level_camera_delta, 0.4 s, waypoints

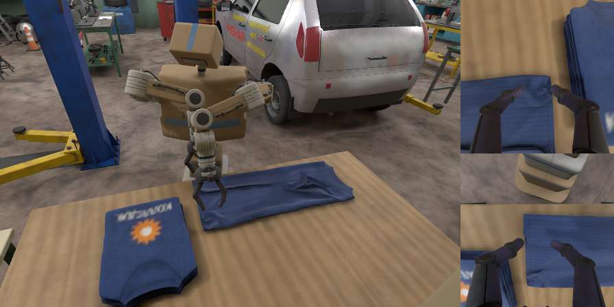R -112 693 835, 1 100 -5, 97 0 26, 44, tips 0 -31 146, 0 30 147. L -53 693 635, 11 91 -41, -96 0 -26, 44, tips 0 31 146, 0 -30 147. Base. Camera 1574, 1 59 81, 100 -2 0

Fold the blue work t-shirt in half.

R503581499500500500499t500501500i500500500 L503581501t500500500i500500500
